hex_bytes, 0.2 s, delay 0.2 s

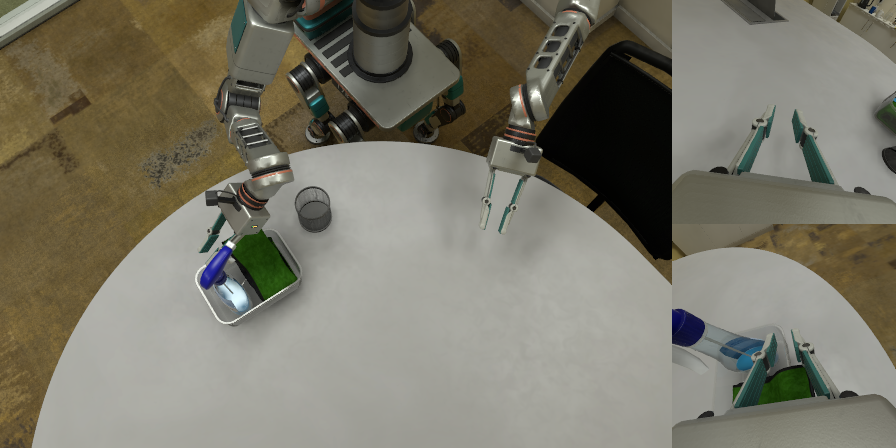R -334 1332 405, -59 68 -44, -53 8 84, 27. L 288 1310 459, -24 53 -81, -97 -9 23, 31. Camera 1452, -4 94 33, 100 4 0

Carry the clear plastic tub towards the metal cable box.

79880F871800800800CF97F97FF807800800800C82
